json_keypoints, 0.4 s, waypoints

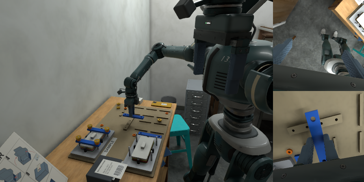R 415 -355 80, 0 -1 -100, -50 -87 1, 23. L 331 301 525, 0 0 -100, 0 -100 0, 110. Base. Camera 549 628 649, -16 -91 -39, -98 18 -3
{"right": {"points": [415.1, -354.4, 200.2, 425.7, -336.7, 80.0, 404.3, -374.0, 80.3]}, "left": {"points": [331.1, 301.3, 645.1, 331.2, 236.3, 525.1, 331.1, 366.3, 525.1]}, "base": [0.0, 0.0, 0.000]}

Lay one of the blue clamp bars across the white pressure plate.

{"right": {"points": [419.3, -212.8, 234.1, 429.3, -196.0, 114.1, 410.3, -230.2, 114.1]}, "left": {"points": [331.1, 301.4, 645.1, 331.2, 236.3, 525.1, 331.1, 366.3, 525.1]}, "base": [-0.1, 0.0, 0.000]}
